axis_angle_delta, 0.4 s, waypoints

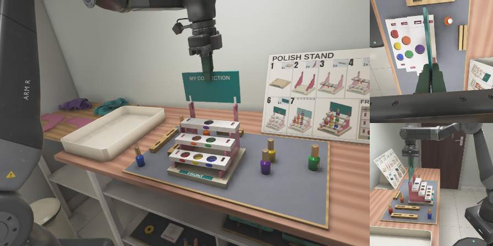R 499 -378 275, 0 0 -100, 91 -41 0, 3. Base. Camera -164 -405 436, 90 17 -41, 11 -98 -16

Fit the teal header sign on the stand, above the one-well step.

position: 0.0 0.0 -0.8; rotation: -0.88 -0.35 -0.33 0.3; gripper: 0.0
base: 0.0 0.0 0.0
